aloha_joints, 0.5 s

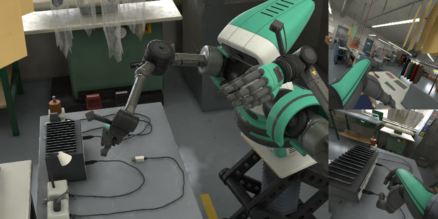R joints 118 10 -111 72 -98 110 -12, 601 -109 85, 35 -11 -93, -27 -96 1, 14, tips 17 27 106, 18 68 108, 6 44 75, -10 40 66, -21 40 59. L joints 46 91 33 131 62 -89 104, 394 361 502, 92 -19 -34, -33 -85 -41, 96, tips 15 12 123, 21 -106 124, 4 -106 125, -13 -107 122, -28 -104 102. Torso joints 185. Base. Camera 880 1283 1076, -29 -81 -51, -93 35 -3
[0.805, 1.588, 0.584, 2.290, 1.076, -1.556, 1.822, 1.00, 0.015, 0.012, 0.123, 0.021, -0.106, 0.124, 0.004, -0.106, 0.125, -0.013, -0.107, 0.122, -0.028, -0.104, 0.102, 2.066, 0.167, -1.930, 1.261, -1.702, 1.928, -0.210, 0.15, 0.017, 0.027, 0.106, 0.018, 0.068, 0.108, 0.006, 0.044, 0.075, -0.010, 0.040, 0.066, -0.021, 0.040, 0.059, 0.185, 0.000, 0.000, 0.000]

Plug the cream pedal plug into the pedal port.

[0.799, 1.591, 0.587, 2.290, 1.075, -1.555, 1.824, 1.00, 0.015, 0.012, 0.123, 0.021, -0.106, 0.124, 0.004, -0.106, 0.125, -0.013, -0.107, 0.122, -0.028, -0.104, 0.102, 2.338, 0.235, -2.105, 1.788, -1.412, 1.826, 0.130, 0.15, 0.017, 0.026, 0.106, 0.018, 0.068, 0.108, 0.006, 0.044, 0.074, -0.010, 0.040, 0.067, -0.021, 0.040, 0.058, 0.185, 0.000, 0.000, 0.000]
